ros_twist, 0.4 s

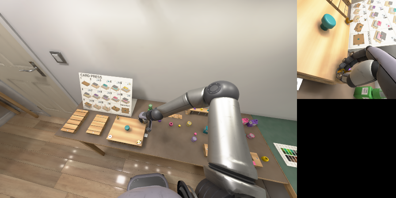R 465 -1 866, -1 0 -100, 64 77 0, 8, tips 12 29 103, 19 47 103, 6 51 105, -8 34 52. Base. Head -5 49. Camera 128 -9 1493, 66 -6 -75, -9 -100 0

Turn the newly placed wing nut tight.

twist: {linear: {x: 0.005, y: 0.002, z: 0.000}, angular: {x: -0.02, y: -0.01, z: -1.46}}
gripper: {position: 0.000}
thumb: {thumb_x: 0.000, thumb_y: -0.016, thumb_z: 0.006}
index: {index_x: 0.000, index_y: 0.009, index_z: 0.003}
middle: {middle_x: 0.000, middle_y: 0.010, middle_z: 0.004}
ring: {ring_x: 0.000, ring_y: 0.001, ring_z: -0.006}
cmd_vel: {linear: {x: 0.000, y: 0.000}, angular: {z: 0.000}}
head: {pan: 0.00, tilt: 0.00}
